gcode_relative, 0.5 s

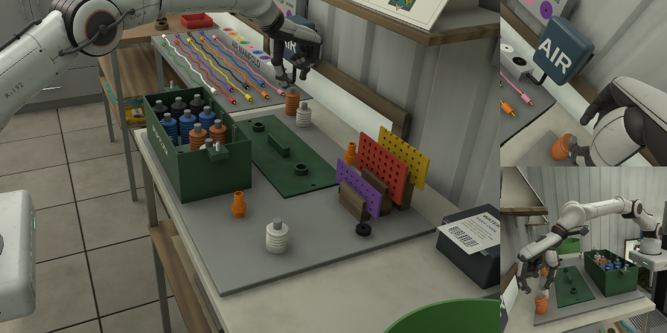R 875 384 119, 12 4 -99, 95 30 13, 24, tips 21 35 176, 22 98 178, 9 62 105, -14 57 94, -30 56 84. Base. Camera 321 -763 612, 30 80 -52, 94 -35 0

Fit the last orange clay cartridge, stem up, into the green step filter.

G91 G1 X0.6 Y-1.8 Z-19.8 A-0.1 B-0.2 C0.0 S14.8
M100 (thumb) -0.2 5.3 0.0
M100 (index) -0.5 -5.3 0.2
